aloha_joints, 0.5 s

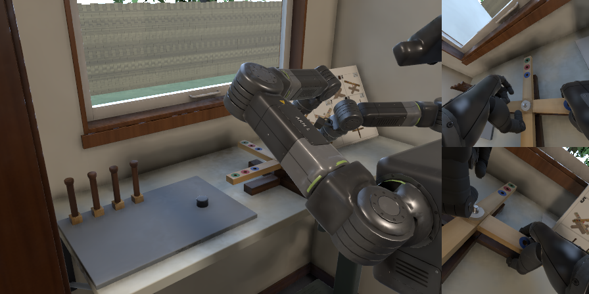R joints 98 45 -89 111 62 -66 69, 539 -118 899, -2 18 -98, 99 10 0, 30, tips 15 23 124, 21 68 125, 5 69 125, -12 68 121, -27 65 109. L joints 126 6 -103 88 83 -94 108, 527 -11 1003, 0 0 -100, -86 -51 0, 25, tips 17 -19 106, 16 -74 108, 6 -43 74, -10 -40 66, -21 -39 60. Torso joints 204. Base. Camera -246 672 1406, 79 -48 -37, -52 -85 -1
[2.193, 0.107, -1.795, 1.530, 1.452, -1.641, 1.886, 0.26, 0.017, -0.019, 0.106, 0.016, -0.074, 0.108, 0.006, -0.043, 0.074, -0.010, -0.040, 0.066, -0.021, -0.039, 0.060, 1.719, 0.793, -1.554, 1.929, 1.076, -1.144, 1.200, 0.31, 0.015, 0.023, 0.124, 0.021, 0.068, 0.125, 0.005, 0.069, 0.125, -0.012, 0.068, 0.121, -0.027, 0.065, 0.109, 0.204, 0.000, 0.000, 0.000]

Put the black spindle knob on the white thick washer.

[2.193, 0.108, -1.795, 1.527, 1.451, -1.641, 1.883, 0.42, 0.018, -0.006, 0.122, 0.017, -0.092, 0.124, 0.005, -0.050, 0.103, -0.010, -0.040, 0.066, -0.021, -0.039, 0.059, 1.718, 0.793, -1.556, 1.929, 1.074, -1.144, 1.202, 0.16, 0.017, 0.057, 0.112, 0.020, 0.050, 0.119, 0.005, 0.059, 0.121, -0.012, 0.064, 0.120, -0.027, 0.065, 0.109, 0.205, 0.000, 0.000, 0.000]
